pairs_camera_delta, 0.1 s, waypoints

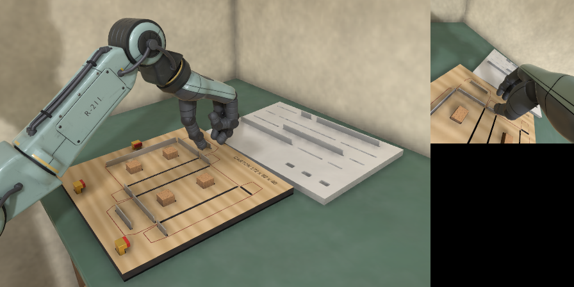R -10 -12 811, 10 85 51, 81 -37 46, 19, tips 20 35 149, 30 74 150, 9 74 150, -13 48 79. Base. Camera 447, -5 -87 -48

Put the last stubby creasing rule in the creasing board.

position x=+69 y=-41 z=+46 rotation rx=-0.1 ry=-0.1 rz=+0.1 grip=-3 thumb thumb_x=+0 thumb_y=+3 thumb_z=+0 index index_x=+0 index_y=+0 index_z=+0 middle middle_x=+0 middle_y=+1 middle_z=-1 ring ring_x=+0 ring_y=+0 ring_z=+1 | base forward=+0 left=+0 turn_left=+0.0
